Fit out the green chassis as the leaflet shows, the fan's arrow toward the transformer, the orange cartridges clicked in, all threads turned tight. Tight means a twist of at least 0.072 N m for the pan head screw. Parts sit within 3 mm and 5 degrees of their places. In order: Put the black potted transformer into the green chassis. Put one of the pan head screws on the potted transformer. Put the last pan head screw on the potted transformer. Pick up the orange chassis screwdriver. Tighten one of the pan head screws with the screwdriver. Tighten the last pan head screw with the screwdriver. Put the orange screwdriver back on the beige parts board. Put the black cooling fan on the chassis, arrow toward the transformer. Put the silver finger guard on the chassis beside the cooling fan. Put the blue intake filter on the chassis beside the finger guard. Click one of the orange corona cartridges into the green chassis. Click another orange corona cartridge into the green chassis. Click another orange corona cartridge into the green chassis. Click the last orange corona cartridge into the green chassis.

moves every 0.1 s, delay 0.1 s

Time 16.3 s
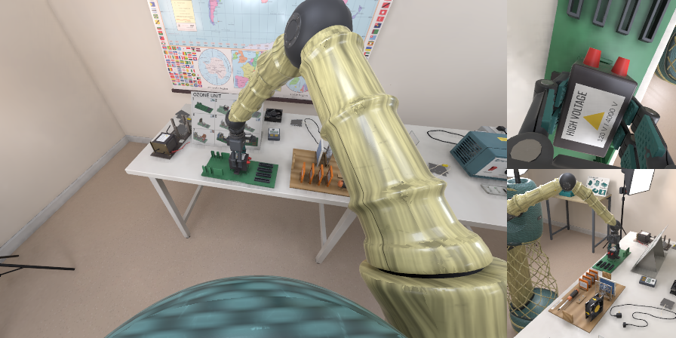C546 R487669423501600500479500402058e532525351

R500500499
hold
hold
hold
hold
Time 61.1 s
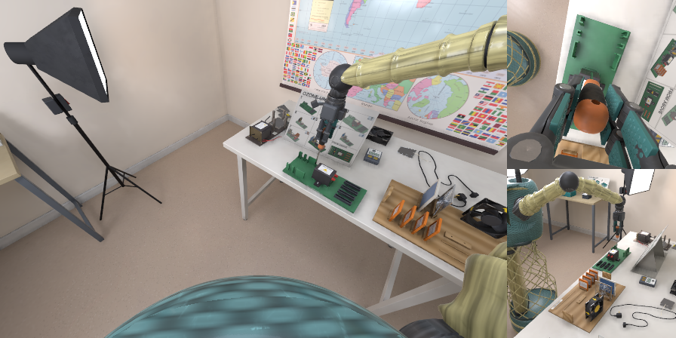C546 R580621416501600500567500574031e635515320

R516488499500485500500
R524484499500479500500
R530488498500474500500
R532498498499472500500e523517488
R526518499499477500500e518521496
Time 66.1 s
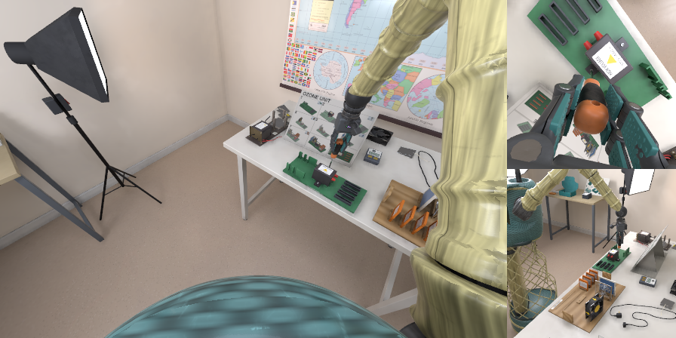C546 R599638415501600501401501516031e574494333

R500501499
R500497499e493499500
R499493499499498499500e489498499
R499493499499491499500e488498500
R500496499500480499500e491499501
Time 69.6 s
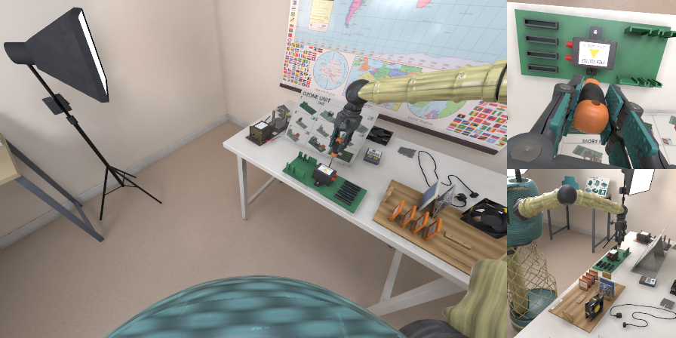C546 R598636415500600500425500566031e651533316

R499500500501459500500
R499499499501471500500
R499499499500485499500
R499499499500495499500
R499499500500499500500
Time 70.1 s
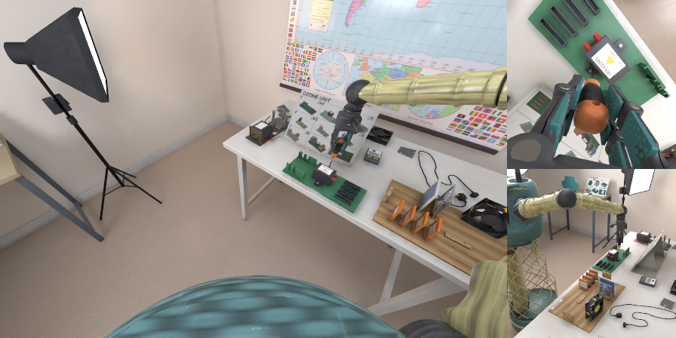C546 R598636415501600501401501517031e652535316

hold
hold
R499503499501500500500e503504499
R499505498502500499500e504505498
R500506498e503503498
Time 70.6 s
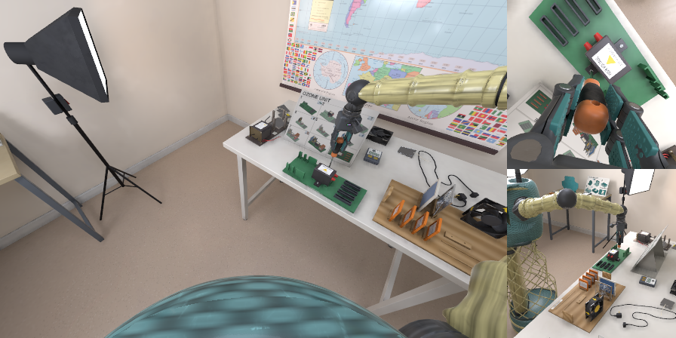C546 R599637415501600502401501516031e653536316

R500504499501501500500e501501500
R500503499500509500500e498498501
R500503500500520500500
R499503500499534500500
R499503500499546500500e491490505
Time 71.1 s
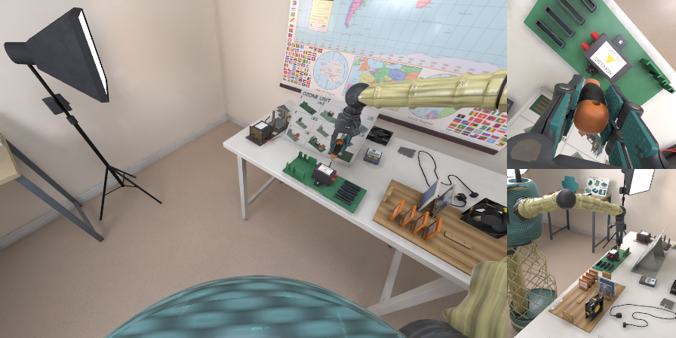C546 R599637415502600503407500536031e652534316

R499503500500552500500
R500503500500552500500e490490505
R500503500499553500500
R500503500499553500500e488488506
R500503500499553499500
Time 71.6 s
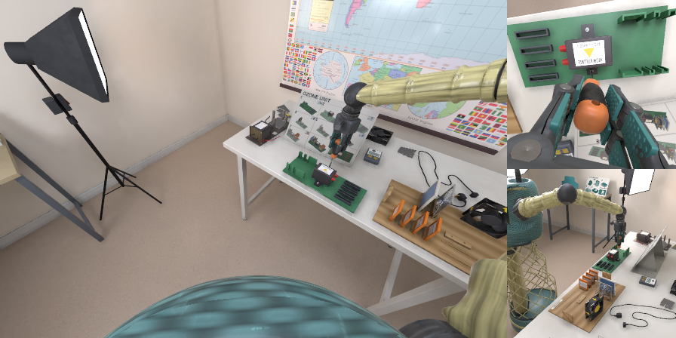C546 R599637415503600501476499597031e647527318

R500503499499553499500e486487506
R500503499499553499500
R501503499499552499500e485487506
R501503499499552499500
R501503498499553500500e484486505
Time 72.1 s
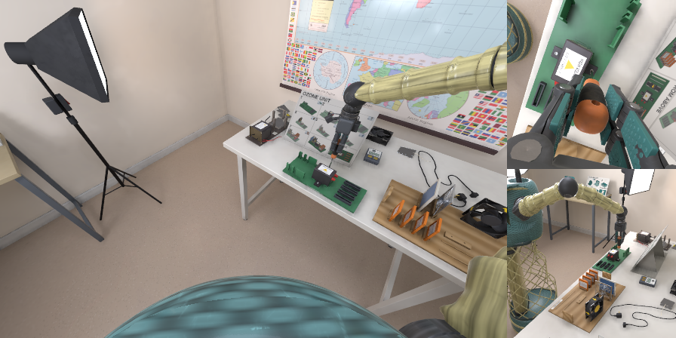C546 R599638415502600499568499573031e639520320

R500503498499553500500
R500503499499552499500e481485506
R500503499498553499500
R500504499498553500500
R500504498499553500500e476483506
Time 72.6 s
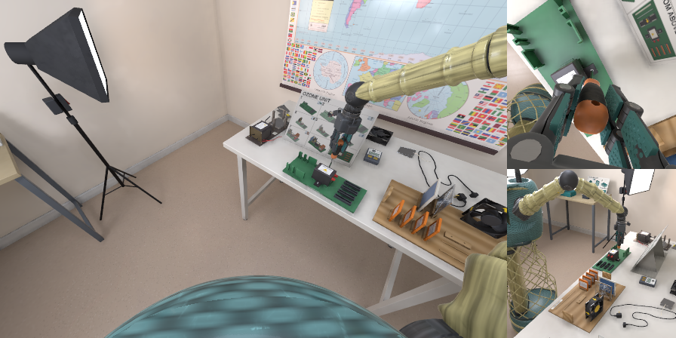C546 R599638415499600498599500483031e630511322

R500504498499553499500e475484506
R500504499499552499500e472484507
R501504499498552499500e468483508
R501504499498553499500e465483509
R500504498498553499500e462483509
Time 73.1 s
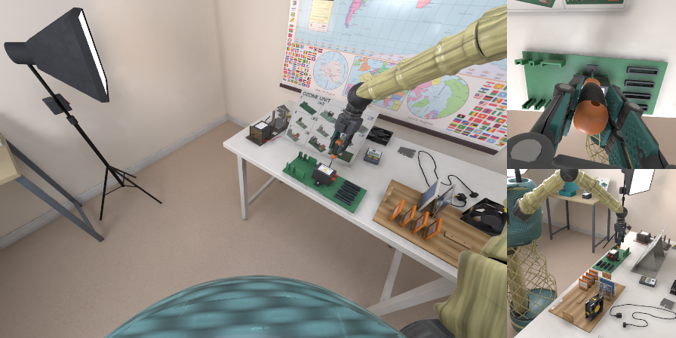C546 R599638414497600500541502409031e616501324

R500504498498553499500e460485510
R500504498498553499500e458487511
R500504498498552499500e457489511
R500504498498553499500e456492511
R500504499498553500500e456494512
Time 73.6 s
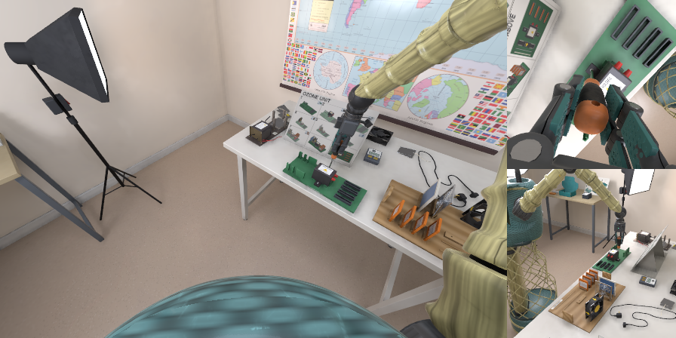C546 R599638414498600503447502416031e596494328

R500504499499553500500e455496512
R499504499499553499500e454498512
R499504499499551499500e451501512
R499504500499541499500e449504513
R499504500499530499500e450507513
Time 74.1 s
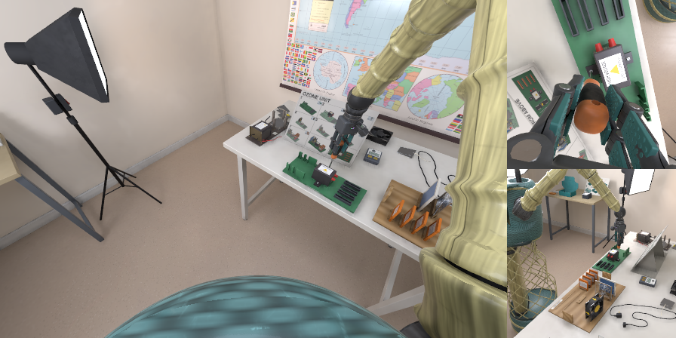C546 R599638414499600504400499495031e574493332

R499504500499517498500e464506509
Re482504505
hold
hold
R501499499e491501501
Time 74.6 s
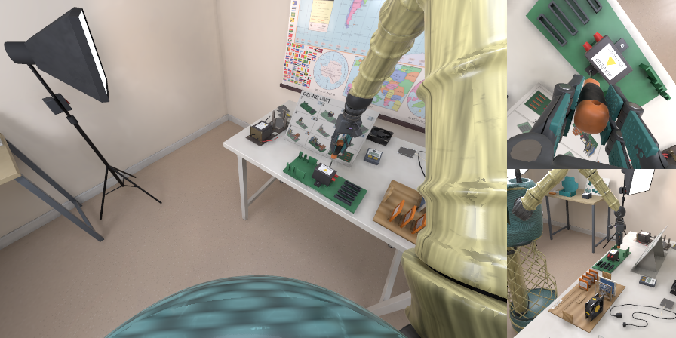C546 R599638414500600504401500516031e566493334

R501494499499499499500e486499500
R500494500499491498500e485500501
R500496500500480498500e489501501
R499499499500466499500e510498498
R500499500500455500500
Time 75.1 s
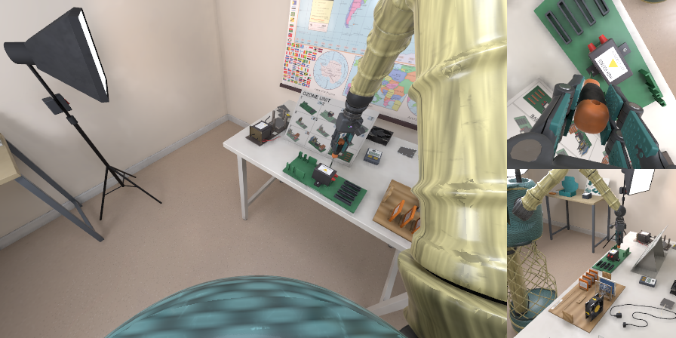C546 R599636414501600503400501494031e564493334

R501500500500449501500
R501500500500448501500
R499499500500448500500
R498499500500448500500e542503492
R499499500500449500500
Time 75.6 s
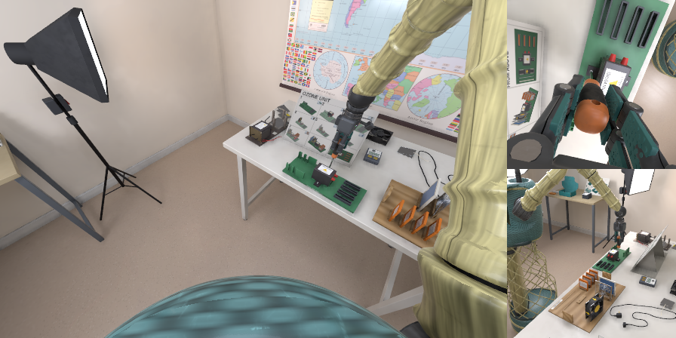C546 R599636414499600502448501415031e585492329

R501499500500449500500e541507493
R500499501499448500500
R499500501499449500500
R499500500500449500500e537513493
R499499500500448501500
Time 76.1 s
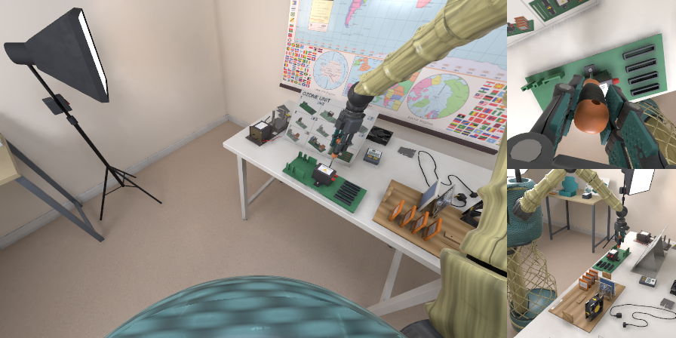C546 R599636414498600499542500409031e606497325

R500499500500448501500
R500500500500449500500e531515495
R498500501500449500500
R498499501500448500500
R499499500500448500500e525517496
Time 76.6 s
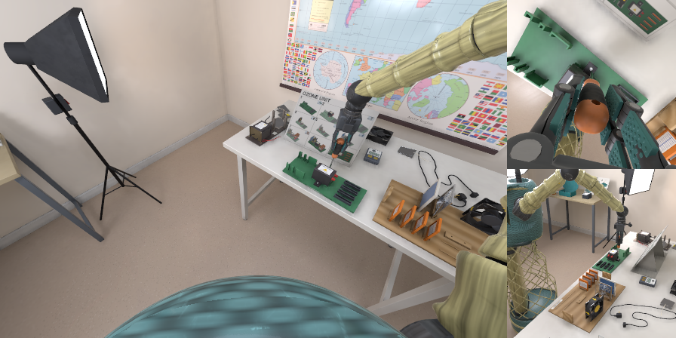C546 R599636414500600497599500485031e622505323

R499500499500448500500
R499500499500449500500e524517495
R498499500500449500500
R498499500500448500500
R499500500500448500500e519517496
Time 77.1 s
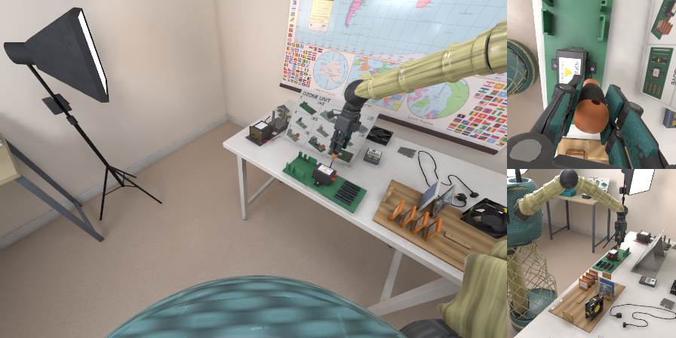C546 R599636414503600498567500574031e634514320

R499500499500449500500
R499500499500448500500e519518495
R499499499500448500500
R499499499500448500500
R499499499500448500500e515516496
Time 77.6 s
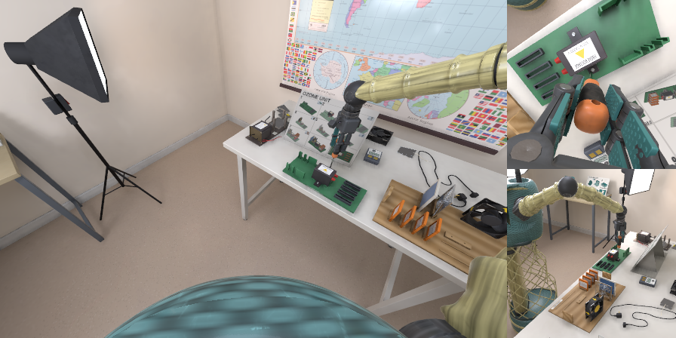C546 R598636414503600501475500597031e643523318

R499500500500449500500
R500500500500449500500
R499499500500449500500e512515496
R499499499500459500500
R499499499500471500500
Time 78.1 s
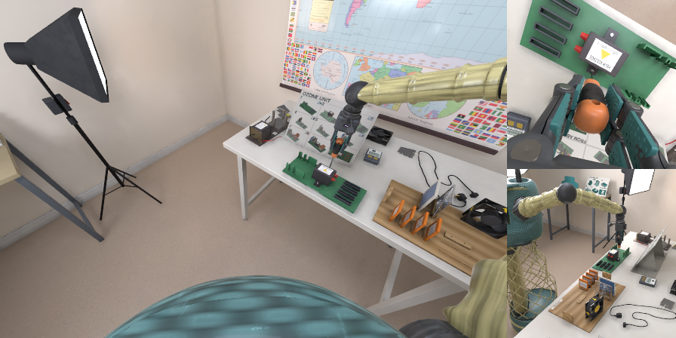C546 R599636414502600503407501535031e650531315

R499499499500484500500
hold
hold
R499501501499500500500
R499504501498500501500
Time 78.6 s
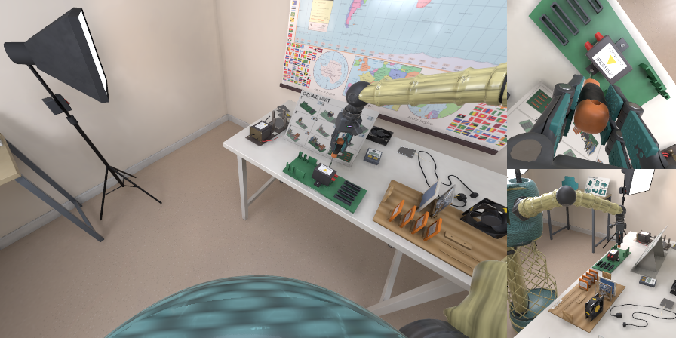C546 R599636414501600503401501516031e651532316

R499505501
R499505500499502500500
R499502499500509499500e499501502
R499502499500520500500
R500502500500534500500
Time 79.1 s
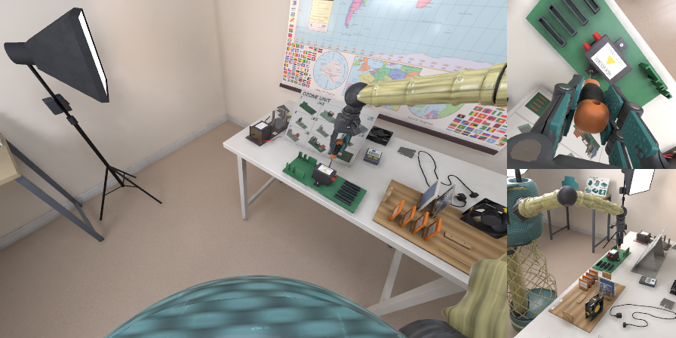C546 R598638415501600502403501526031e650532317

R500503500500546500500
R500503500500552500500e489488504
R499503499500553499500
R500503500500552499500e487487505
R500503500499552500500
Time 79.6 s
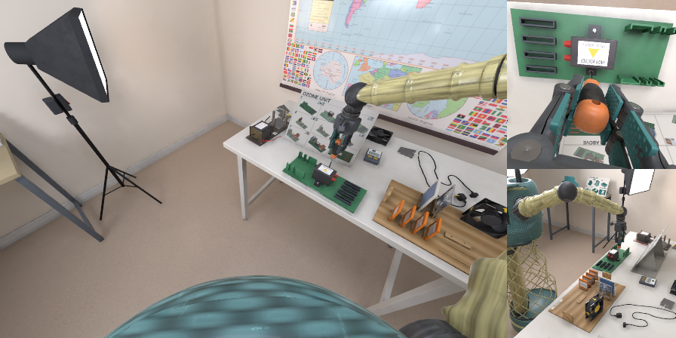C546 R598638415502600501458499591031e644524319

R501503499499553500500
R500503499500553499500e482483505
R500503499499553499500
R500503499499553499500
R501503499499552499500e479483506
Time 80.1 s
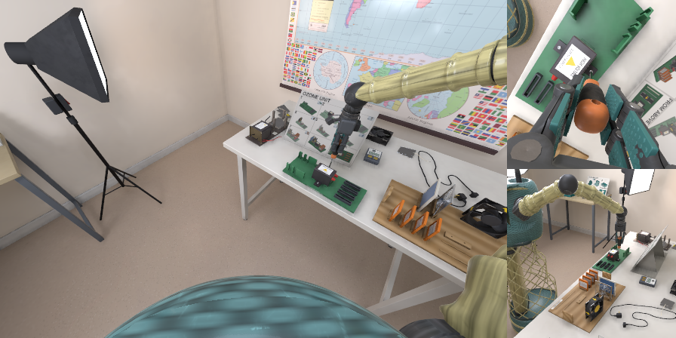C546 R599638415501600500553499585031e635515321

R501503498499552499500
R501503498499553500500
R500503499499554499500e473483508
R500503499499553499500
R500503499499553499500
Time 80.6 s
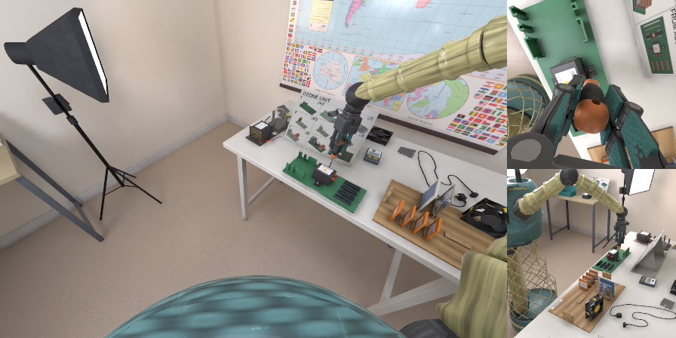C546 R599638415500600500600500503031e623506323

R500503499499553499500
R500503499499553499500e466486509
R500503499499553499500
R500503499499553499500
R500503499499553499500e461490510
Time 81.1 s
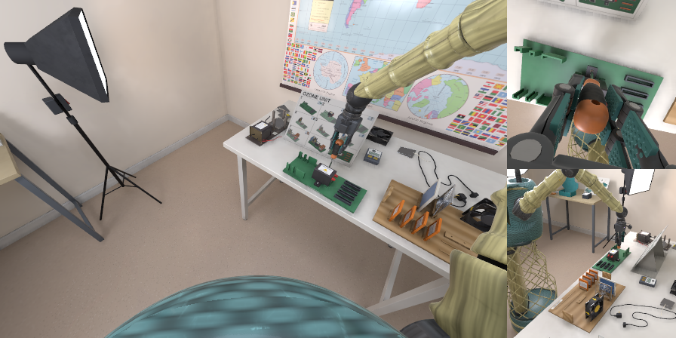C546 R599638415498600500558501418031e605498327

R500503499499553499500
R500503499499552499500
R500503499499552499500e459495511
R500503499499553499500
R500503499499553499500
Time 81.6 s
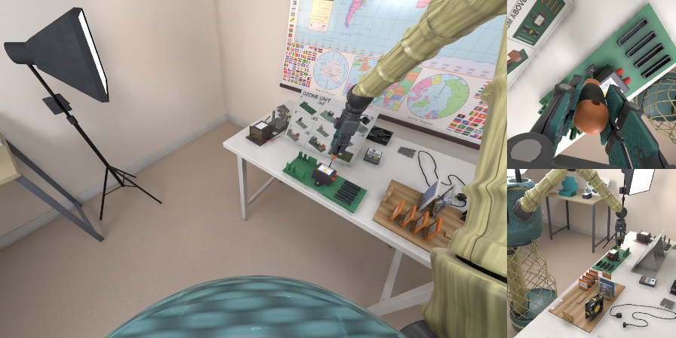C546 R599638415498600501464501407031e586494331

R500503499499553499500e457502511
R500504499499553499500
R500504499499553499500
R500504499499551499500e457507511
R500503499499542499500e465508509
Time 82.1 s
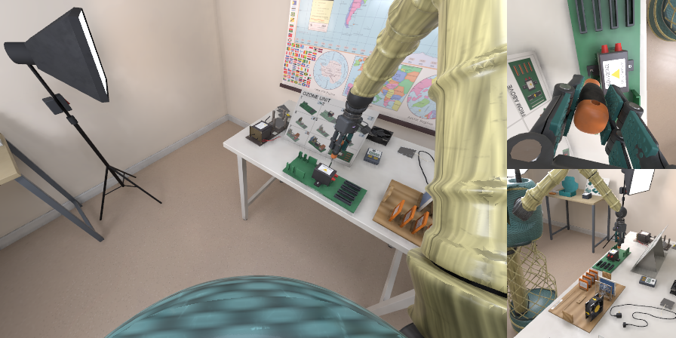C546 R599638415499600502402499479031e565495335

R500503499499530499500e467509509
R500503499499516499500
R499503500499506498500
hold
hold
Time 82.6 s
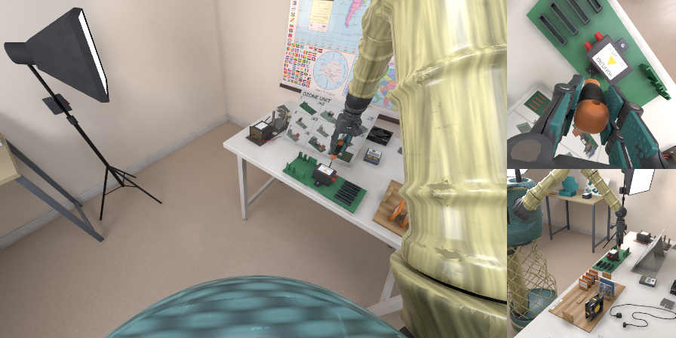C546 R599638415501600502401500516031e556497337

R502499499e496501500
R502494499500499500500e491500499
R501494499500491499500e491500499
R499496499500481499500
R499499499499466499500
